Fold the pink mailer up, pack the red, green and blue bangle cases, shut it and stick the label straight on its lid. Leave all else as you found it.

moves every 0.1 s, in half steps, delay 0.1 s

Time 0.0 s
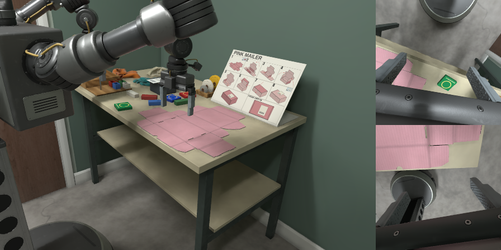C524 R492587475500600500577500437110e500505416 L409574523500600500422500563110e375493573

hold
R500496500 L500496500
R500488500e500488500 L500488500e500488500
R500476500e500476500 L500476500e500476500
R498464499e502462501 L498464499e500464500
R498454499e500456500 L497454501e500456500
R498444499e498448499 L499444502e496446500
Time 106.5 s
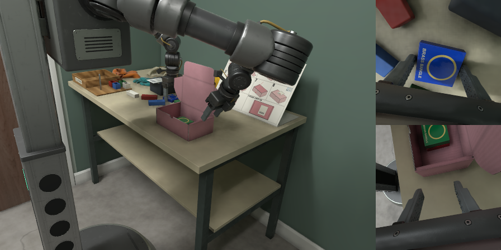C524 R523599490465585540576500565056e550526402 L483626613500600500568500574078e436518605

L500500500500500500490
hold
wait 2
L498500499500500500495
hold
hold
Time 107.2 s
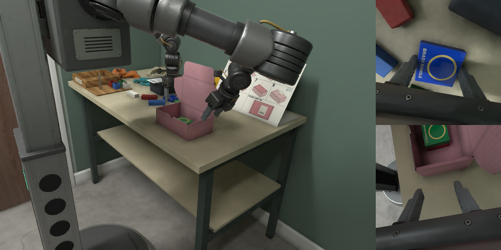C524 R523599490465585540576500565056e550526402 L483626612500600500568500574071e436518604

hold
L500448500
L500400496e481424526
L498374474500502500500e477406529
L490388444
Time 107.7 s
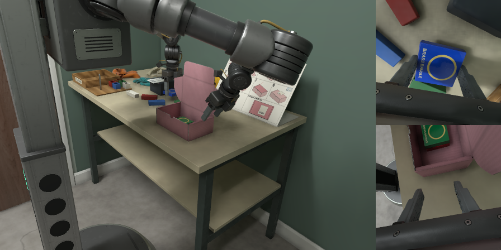C524 R523599490465585540576500565056e550526402 L483615612500600500568500574071e434512607

L483426411500504500500
L479460384500504500500
L475490370499504502500
L477498367499504502500
L477500364497506501500e543510476
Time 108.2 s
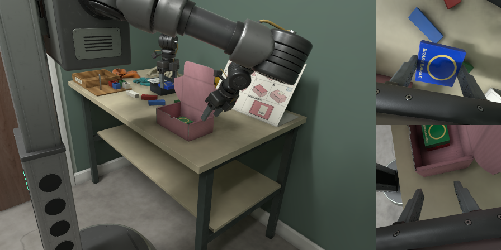C524 R522599490465585540576500565056e550526402 L479602588500600501570499572071e431501610

L478500365e550508471
L484500368500506500500
L493500366
L517500373500506500500
L544500378
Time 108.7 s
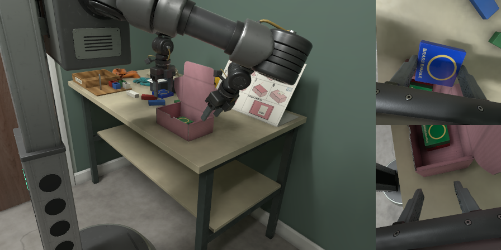C524 R522599490465585540576500565056e550526403 L475602555500600501573499569071e444504601

L570500388499506502500e595506406
L585502399e589502400
L589508408498504499500
L585512416499504497500
L555510446
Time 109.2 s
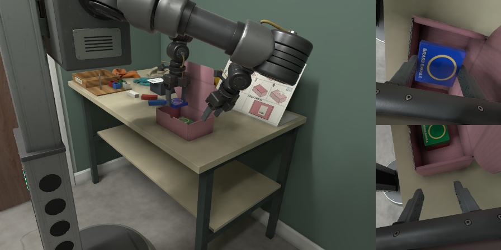C524 R523599490465585540576500565056e550526403 L493603529499600500575500566071e466507579

hold
hold
hold
hold
hold
